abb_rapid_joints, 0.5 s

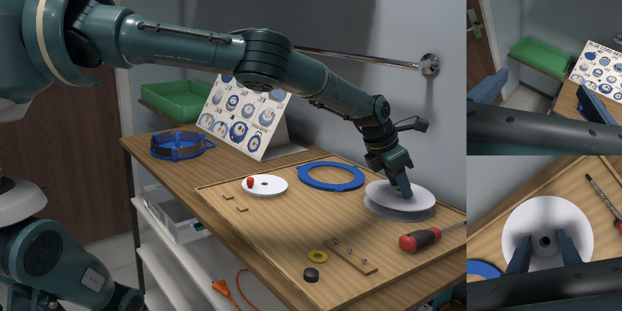R joints 34 84 -62 52 -96 41 39, 341 -800 55, 21 -42 -88, -89 -45 0, 40. L joints 30 82 -2 137 -111 56 36, 450 265 417, 87 -32 -38, -34 -94 -1, 110. Torso joints 383. Base. Camera -541 -697 459, 88 30 -38, 32 -95 0
T_ROB_R: MoveAbsJ [33.9,83.8,-62.0,52.3,-95.6,40.9,39.2], vmax, fine, tool0;
T_ROB_R: g_MoveTo 40.4;
T_ROB_L: MoveAbsJ [29.5,81.5,-2.0,137.1,-111.4,56.3,36.0], vmax, fine, tool0;
T_ROB_L: g_MoveTo 110.0;
Set_torso [383.3];
Set_base [0.0,0.0,0.0];

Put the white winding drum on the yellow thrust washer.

T_ROB_R: MoveAbsJ [34.3,84.8,-61.7,53.5,-96.2,42.0,39.7], vmax, fine, tool0;
T_ROB_R: g_MoveTo 1.5;
T_ROB_L: MoveAbsJ [29.0,81.7,-1.5,137.1,-111.3,56.1,36.0], vmax, fine, tool0;
